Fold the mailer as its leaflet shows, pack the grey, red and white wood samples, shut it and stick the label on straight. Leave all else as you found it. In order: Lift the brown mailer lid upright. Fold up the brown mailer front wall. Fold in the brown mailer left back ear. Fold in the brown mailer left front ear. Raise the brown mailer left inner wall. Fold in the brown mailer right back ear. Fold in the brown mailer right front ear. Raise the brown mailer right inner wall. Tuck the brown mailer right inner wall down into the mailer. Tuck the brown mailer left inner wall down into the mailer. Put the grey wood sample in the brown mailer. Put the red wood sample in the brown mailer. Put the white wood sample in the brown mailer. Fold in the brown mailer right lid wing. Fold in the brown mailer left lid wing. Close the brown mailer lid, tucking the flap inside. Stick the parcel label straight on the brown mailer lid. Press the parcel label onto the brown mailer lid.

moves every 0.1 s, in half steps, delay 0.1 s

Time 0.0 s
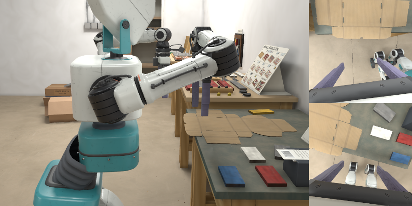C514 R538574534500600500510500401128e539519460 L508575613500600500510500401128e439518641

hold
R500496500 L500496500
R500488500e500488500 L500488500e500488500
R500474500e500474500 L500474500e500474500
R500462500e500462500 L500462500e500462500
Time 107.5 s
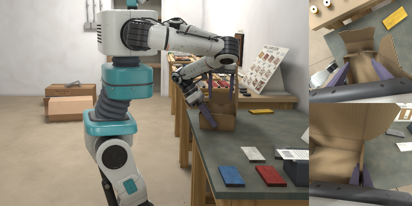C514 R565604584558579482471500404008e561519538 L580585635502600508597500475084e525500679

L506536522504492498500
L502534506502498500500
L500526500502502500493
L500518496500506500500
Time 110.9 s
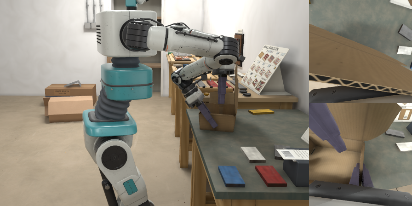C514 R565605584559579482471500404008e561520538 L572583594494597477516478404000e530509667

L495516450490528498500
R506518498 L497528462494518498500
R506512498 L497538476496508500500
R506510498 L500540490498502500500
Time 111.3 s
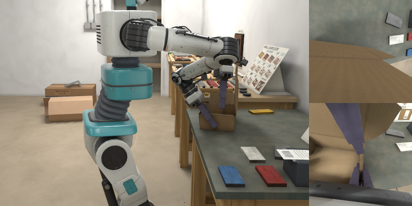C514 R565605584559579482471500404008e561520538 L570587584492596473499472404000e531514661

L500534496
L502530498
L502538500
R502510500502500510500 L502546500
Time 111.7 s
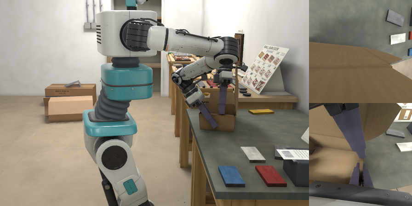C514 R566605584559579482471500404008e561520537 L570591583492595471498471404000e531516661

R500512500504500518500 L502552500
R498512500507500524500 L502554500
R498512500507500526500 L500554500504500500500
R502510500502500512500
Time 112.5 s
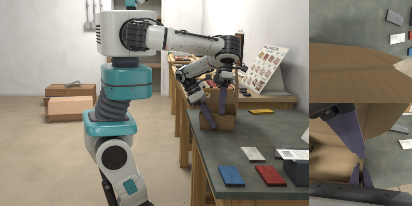C514 R565605584556581484471501404009e562519535 L570591583491595471498470405000e531516661

hold
R504506498498500496500
hold
hold
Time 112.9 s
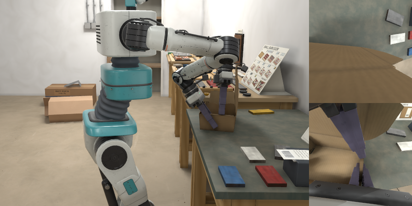C514 R565605584558580483471501404009e561519536 L570591583491595471498470405000e531516661

R504502500498500496510
R504500500498500498509
L502554502
L502556502
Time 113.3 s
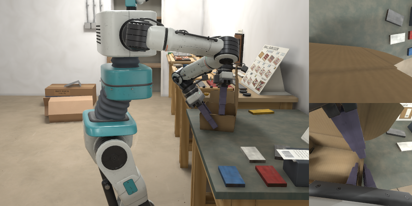C514 R565604584558579483471500404019e561519537 L570591582491595470498470405000e531516661

hold
R504504500500500502500 L504504500500500502510
L506504502500500500505
L504504496500500498500
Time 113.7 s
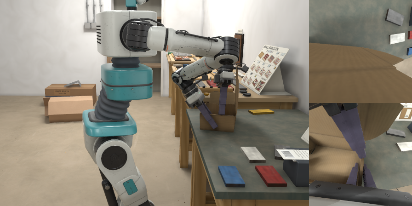C514 R566605584558580483471500404018e561520537 L571591582490595470498469405010e531517661

hold
hold
hold
R500500496500502498500 L500504502500500500516
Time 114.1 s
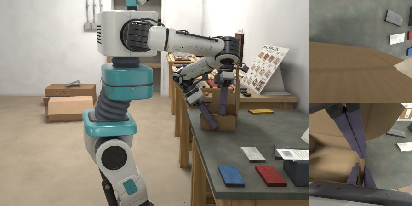C514 R566605584558580483471500404018e561519537 L571591582491595470498470405000e531516661

R498498494 L500500502500500500520
R498500494500502498500 L500476506502498500500
R500500498500502498482 L500450514502494500500
R500502500 L499446540506482498500
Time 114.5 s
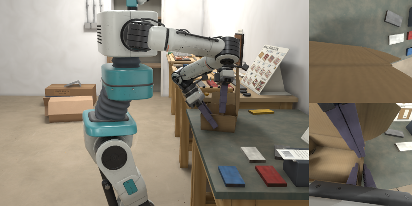C514 R565604583559579482470501405018e561519537 L571584585492595471501471404020e531513663

L498458568510470498500
L498468580510464498500
R502500500498498500500 L498474584512464498500
R506500500500488500500 L500474590512466498500
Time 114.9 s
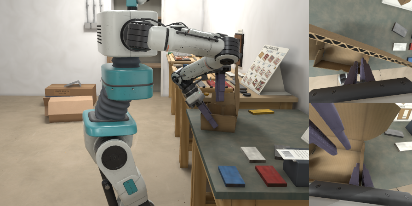C514 R566604583559579482470500405009e561519537 L570578600501597477523478405020e526505676

R512502498500476500500 L500476598510470498500
R514502496500472500500 L504480606508476498500
R512500496500474500500 L508484608504484500500e459482559
R508500500500484500500 L512488608502490500500
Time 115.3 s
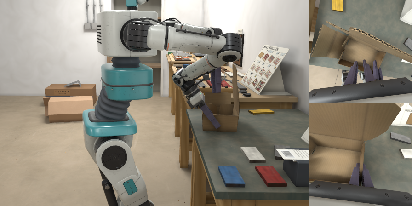C514 R568604582561579493489500401009e562515531 L571573622506598483540482410020e518500690

L512490608502492500500
L512490608502494500500
L512490608502494500500
L514490608502494500500
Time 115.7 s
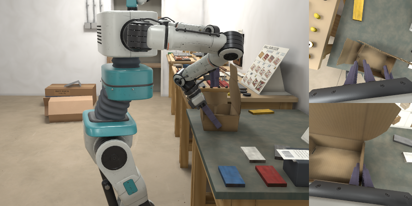C514 R569604583561579495491500400009e563515531 L574571646507598484545482412020e508500701

L514496608502494498500
L514516602496494498500
L514540592492498498500
L514554580488500496500e476528519
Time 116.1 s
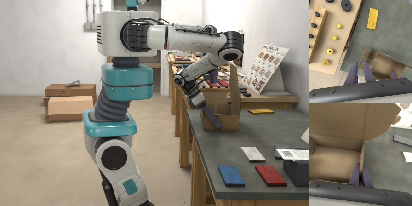C514 R569604583561579494491500400009e563515531 L577574668509598481547479414020e501504707

L511554564488500496500
L507534538494500496500
L502512512
hold
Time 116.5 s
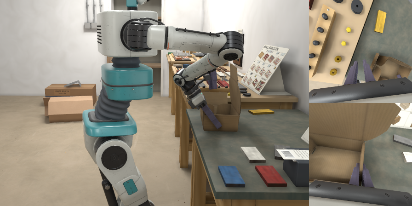C514 R569604583561579494491500400009e562515531 L579581677511596475546473416020e498508709

L500500500500500500500
hold
hold
hold
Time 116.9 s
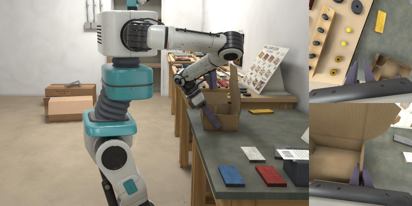C514 R569604583561579494491500400009e562515531 L579581677511596475546473416020e498508709

hold
R498500500
R496500500
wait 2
L502534494492502498500
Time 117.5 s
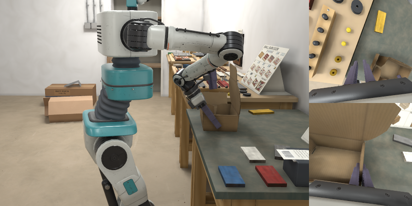C514 R568604583561579494491500400009e562515531 L579581677511596475546473416020e498508709

L504570484480504498500
L501590466472504497500
L499588450470504495500
L497576448474506493500
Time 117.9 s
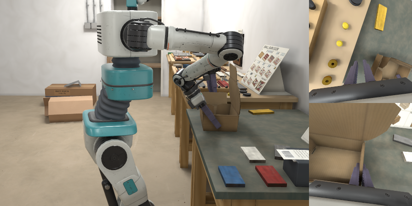C514 R568604583561579494491500400009e562515531 L579596672511591460544459420020e499520708

L499556454480506492500
L499532456490508492500
L499512458498510490500
L499500466502510490500
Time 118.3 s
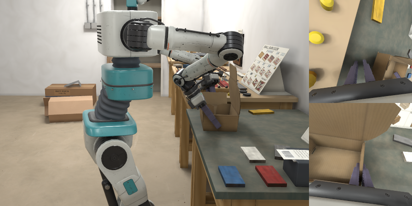C514 R568604583561579495491500400009e562515531 L579606660514585448535447423020e499527706

L499494474504508490500
L504482478510512484500
L504472480516516478500
L504470480519518474500e486470516
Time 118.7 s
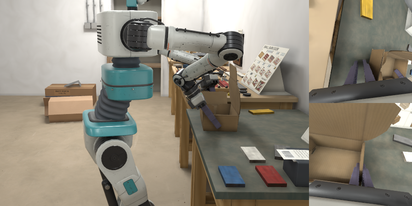C514 R568604583561579494491500400009e562515531 L579604655518586452524448418020e497524708

L502476484521516474500e490466514
L502478484523512475500e488474512
L500480484525510475500e494476508
L500482484527510475500e500476504
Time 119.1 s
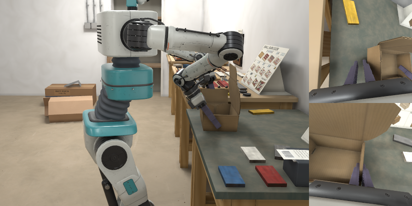C514 R568604583561579495491500400009e562515531 L580599652531588464505461408020e495518710

L498484488527510477524e500486502
L494480500522508482500e492488506
L490474510516506486500
L488474514514504488500
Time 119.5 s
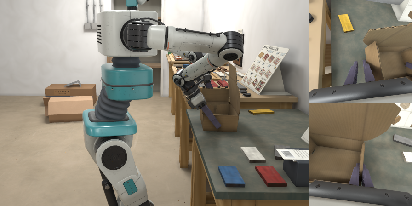C514 R568604583561579495491500400009e562515531 L578593651544587479493479402020e493514712

L490472514516504488540
L494464510520504486529
L498454500522504482500
L499464472512504480500
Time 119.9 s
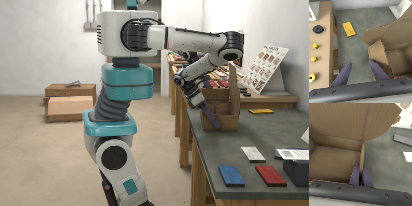C514 R568604583561579495491500400009e562515531 L577585653554583489489494401068e491512714

L499484448498506484500
L499504438484512492500
L501514440476518499500
L499520454476518501500
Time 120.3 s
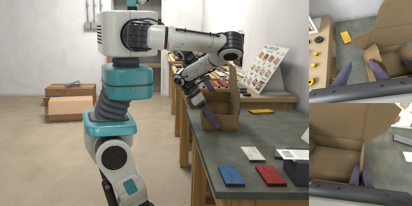C514 R568604582561579495491500400009e562515531 L577584642559578481482489402067e491515713

L497522470480516500478
L488530482488510502500
L480538486
L484546484506496502500
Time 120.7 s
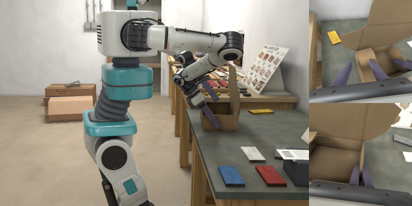C514 R568604583561579495492500400009e562515531 L575590636556575466473477406058e489518713

L496548484516488500500
L504548488524482497500
R502500498500502500515 L504548496528480497491
L506540504524482497500
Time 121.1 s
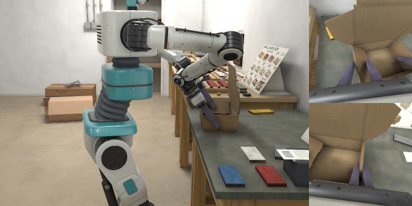C514 R568604582561579495491500400009e562515531 L575599633560578481482490402038e497527707

R500492502500502502500 L502538504516486500490
R496456502500500512500 L502526510508492502487
R492420502503500524500 L498516512502498502490
R492410504503500528500 L498508514500500502490
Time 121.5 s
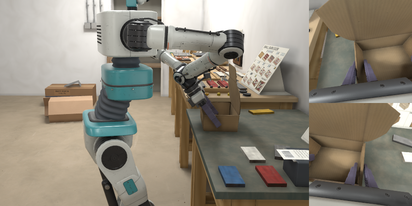C514 R567598583557582495491500400024e563507526 L575604635562578494491500400023e500531703

R494422512505500528476 L498504514500500504490
R507450536511498528500 L500500512500500502490
R519474558519496530500
R526488571521494530500 L502498504
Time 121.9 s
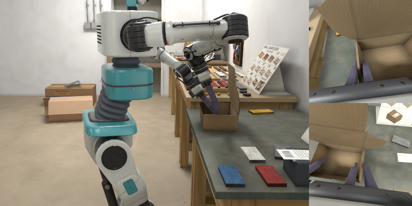C514 R568583590535594503492507401000e562500517 L575604637561579494491500400014e499530704

R528492577523494527500 L502498502500500500493
R530496587523494525500 L500500502500500500493
R528498595521496526500 L500500502502500500494
R526502601516496520500 L500500500502500500495
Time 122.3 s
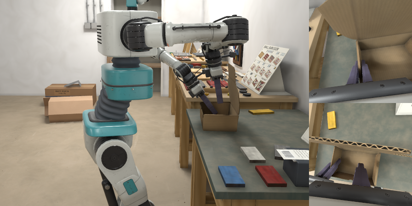C514 R574582606517597518493519402000e563505521 L575604637561579494491500400010e499530704

R524506605514498514500 L500500500500500500495
R522510606512500512500 L500500500500500500495
R520516598510500512500 Le504492500
R514526570
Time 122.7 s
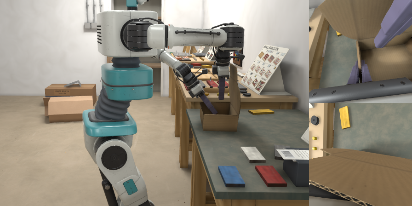C514 R580584631504596528491528405000e562511539 L575604637561579495491500400009e499529704

R507534538502500502500
R502526514
hold
hold
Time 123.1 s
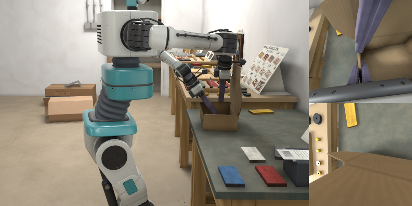C514 R581588636502596529490529405000e561514544 L575604637561579495491500400008e500529704

hold
R500514500
R500528502
R500532502 L500502500
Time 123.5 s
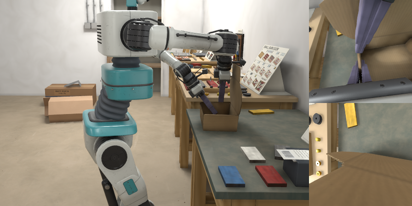C514 R581590636503596529490529405000e561515545 L575604637561579495491500400008e499529704

R500536500 L500502498500500502500
R500544498 L500506498500500508500
R500550498 L498508498502500516500
R500552498 L496510498503500522500
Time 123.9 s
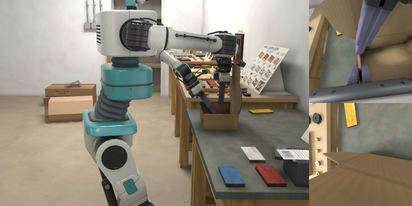C514 R581591636503595531491531405000e561516544 L575605638559580494491500400009e500528704

L494510498503502524500
L496510498502502518500
L498506498502502510510
R500546498496500500500
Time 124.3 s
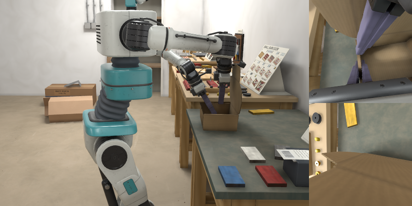C514 R581591636503595531491531405000e561516544 L574605638552585494491499400009e502526703

hold
L500506498502500506500
hold
hold
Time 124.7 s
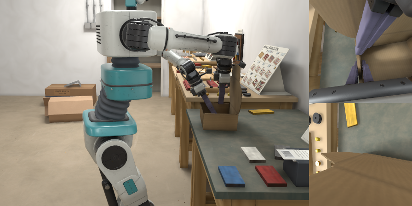C514 R581591637503595532491532406000e561517544 L574606637551586495491500400020e503526703

L502502500
hold
hold
hold
R498498492 L504502500500500502504
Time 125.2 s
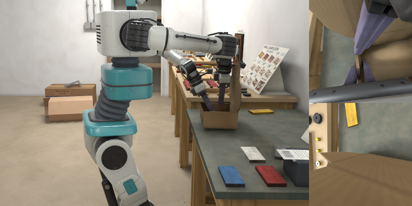C514 R581591637503595532491533406000e561517544 L574606637550586495491500400020e503526702

R496456484492502500540 L502494500
R481438460494510496540 L494454502500498504500
R464452423494518494540 L486410502500496508531
R456476401492522494540 L484396504500492510500
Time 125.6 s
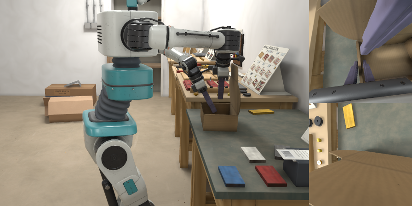C514 R577582628507596527485528405012e563509535 L573596637547588496492499400038e504521704

R456488397492524494540 L486404508498488512500
R460492395492528498540 L490432512492480514500
R466496395494532500524e492474422 L496460516488470516500
R474500401494536504500e490482428 L500478518488466516500e504484500
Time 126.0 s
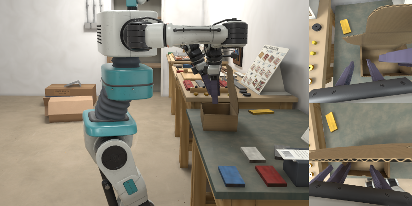C514 R568580605515597521466525409076e562503517 L571580640539592498507494400051e504513705

R482502408496538506500 L498482516486466514500
R488504416496538506500 L498480516486466514500
R490508420496538508500 L496482518488466514500
R494508424498538508500 L500478518488466514500
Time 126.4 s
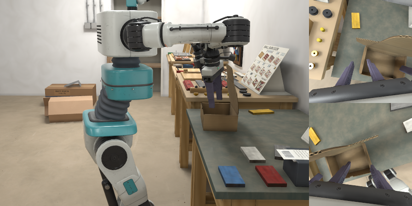C514 R565581587516598515441521422076e559503503 L571576644529596497533487407051e504510705

R494508424498538508500 L498480516486466514500
R494506426498538508500 L498480514486466514500
R496506426498538508500 L498480516488466514500
R504508424498538506500 L500478516488468512500
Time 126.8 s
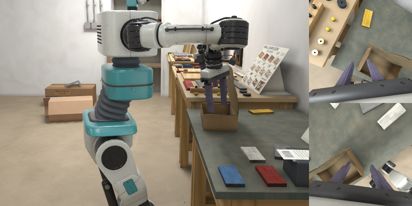C514 R564582568513599509418516446076e553504489 L570570647519598493561483422051e504509705

R516508426498538506500e467496449 L500478516486468512500
R534506427498538508500 L502478514486466514500
R550504427498538508500 L506480514488464514500
R566508426498538506500 L514478510490464512500
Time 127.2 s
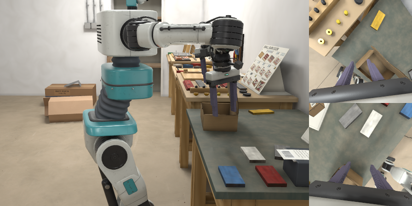C514 R570583554510599506406512468076e545504478 L571566650512599488578483440051e504507705

R578508428498538506500 L524474505490466510500
R582506428498538506500 L534474503492464508500
R582506428498538506500 L544474501494462508500
R582506426498538506500 L550472497496464508500
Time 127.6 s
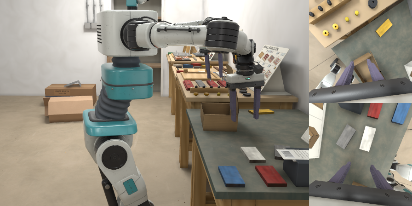C514 R588585538506600502400506497076e542505475 L578560651508598485593487465051e509505701

R582506428498538506500 L554472495496464506500
R582506428498538506500 L552474497496464506500
R578504432498536504500 L546476497496468506500
R563504447498528502500e518498520 L528486497498482502500
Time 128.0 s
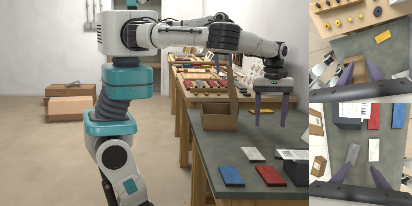C514 R607586521501600501404500528076e545507478 L590554650507598483599492492051e517501692

R543504463498520502500e514498516 L510496500500494500500
R522500484e508500510
Re502500502
hold
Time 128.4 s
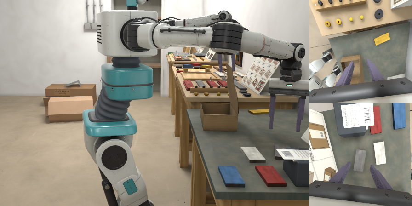C514 R611586518500600500406500533076e547506481 L590554650507598484599492493051e518501691

R500500498
R502506500 L500504500500500498500
R502534502 L500522496500502492500
R502562502500502498500 L498540492500506488500
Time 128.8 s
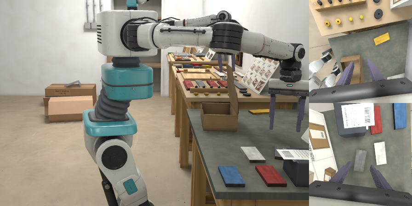C514 R611589518500600500406500533076e547508481 L590556650510598484599489492051e517502692

R502576500 L498550490500508486500
R504574500 L498548490498506486460
R502564502 L498540492498504492460
R500550502500500500460 L502528494500502498460
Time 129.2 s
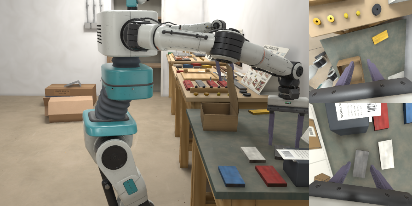C514 R612605518500600500406500534076e549514484 L590566648517597482597480488051e513508697

R500530500500500500460 L504518496
R500512500500500500460 L502510498
R500502500 L500506500500500500466
R500500500500500500460 L500504500
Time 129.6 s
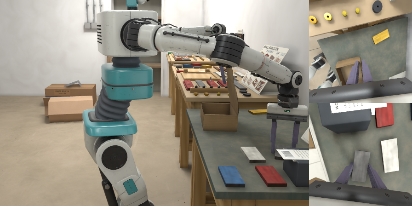C514 R612609518500600500406500534054e549516485 L590568647517597482597480488002e513509696

R500500500500500500490
R500500500500500500490
R500500500500500500490
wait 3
R496454502
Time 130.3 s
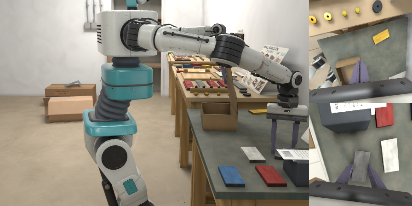C514 R612609518500600500406500534054e549516485 L590568647517597482597480488002e513509696

R486414510 L502504500
R461420533500496500500e485458474 L506502500500500508500
R433452552500492500500 L510502498502500514500
R421474562500490502500 L514502498502500518500
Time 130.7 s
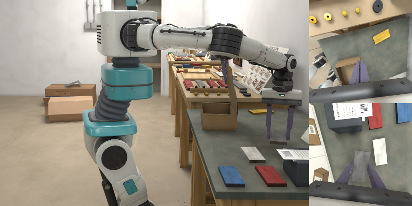C514 R601593526502600500405502531054e546508479 L592568647511598483598487488002e516509692

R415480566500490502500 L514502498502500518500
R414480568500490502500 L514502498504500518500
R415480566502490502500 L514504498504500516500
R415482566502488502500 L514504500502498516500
